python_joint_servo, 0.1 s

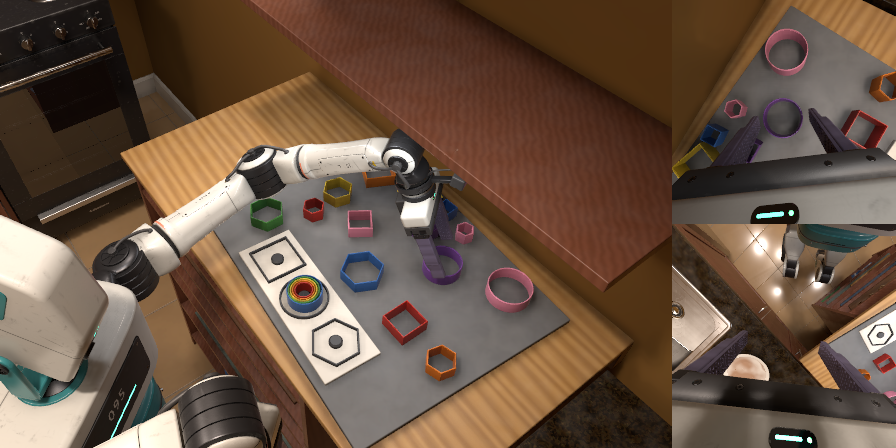R joints 159 9 -139 59 -21 109 -149, 418 -139 1173, 0 0 -100, 0 100 0, 128. L joints 101 57 -73 68 -97 95 7, 593 453 969, 36 -3 -93, -6 -100 1, 88. Torso joints 212. Base. Camera 553 -322 1911, -14 64 -75, 98 21 0
right.servo_j([2.776, 0.153, -2.420, 1.037, -0.371, 1.894, -2.604])
right.gripper.move(0.128)
left.servo_j([1.765, 0.995, -1.277, 1.185, -1.688, 1.661, 0.119])
left.gripper.move(0.088)
torso.move(0.212)
base.move(0.000, 0.000, 0.000)

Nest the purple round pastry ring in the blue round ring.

right.servo_j([2.775, 0.153, -2.420, 1.037, -0.370, 1.895, -2.604])
left.servo_j([1.761, 0.993, -1.278, 1.178, -1.697, 1.647, 0.114])
